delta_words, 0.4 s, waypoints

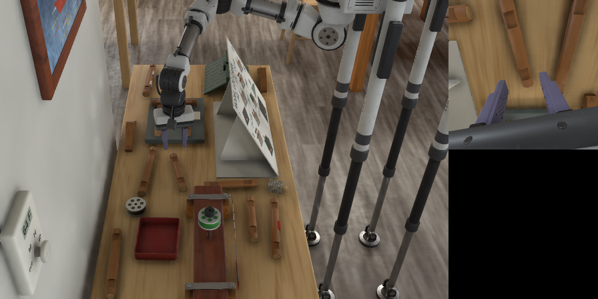R -121 995 1263, 0 100 0, -97 0 -24, 45. Base. Camera 1094, 2 63 78, 100 -3 0

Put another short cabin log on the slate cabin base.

R right 8 down 56 near 28 ccw 1 B500500500
